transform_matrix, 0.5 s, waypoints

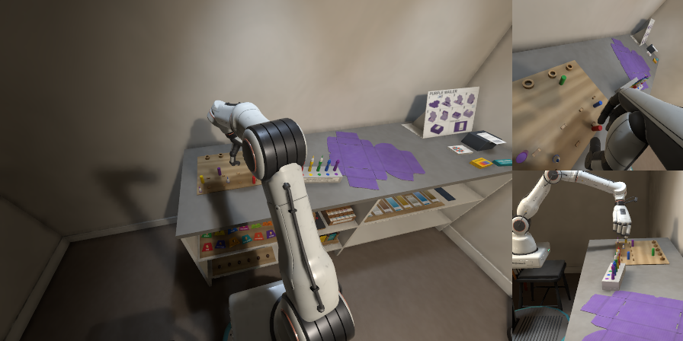R 687 37 914, -13 20 -97, 19 -96 -22, 18, tips 24 38 155, 24 95 156, 9 62 105, -14 57 94, -30 55 84. Base. Camera 22 137 1519, 70 -17 -69, -24 -97 0
matrix: 0.974 0.189 -0.126 0.687 0.211 -0.957 0.198 0.037 -0.083 -0.220 -0.972 0.914; gripper: 0.018; thumb: 0.024 0.038 0.155; index: 0.024 0.095 0.156; middle: 0.009 0.062 0.105; ring: -0.014 0.057 0.094; little: -0.030 0.055 0.084
base: 0.000 0.000 0.000

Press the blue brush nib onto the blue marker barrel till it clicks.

matrix: 1.000 0.014 0.004 0.699 0.014 -1.000 0.008 0.116 0.004 -0.008 -1.000 0.878; gripper: 0.019; index: 0.024 0.094 0.156; ring: -0.014 0.058 0.093; little: -0.030 0.054 0.083
